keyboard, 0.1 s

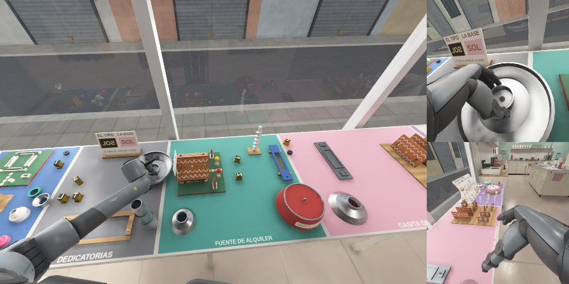R 715 397 187, 7 81 59, 99 0 -11, 96, tips 17 -13 122, 29 106 123, 6 107 125, -18 107 121. L -310 707 497, 24 95 22, 66 1 -75, 53, tips 16 -7 124, 26 -77 124, 6 -76 124, -13 -41 64. Base. Camera 730, 0 72 69, 100 0 0

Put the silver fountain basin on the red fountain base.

L> x15
